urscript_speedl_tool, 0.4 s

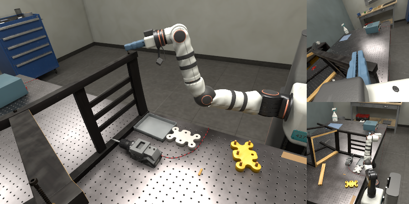R -129 270 800, -98 18 3, 5 9 99, 3. Camera 627, -5 56 82, 100 10 0

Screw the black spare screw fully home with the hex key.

speedl(in_tool([0.002, -0.001, -0.002, -0.01, 0.00, 0.00]), a=5)
rq_move(255)
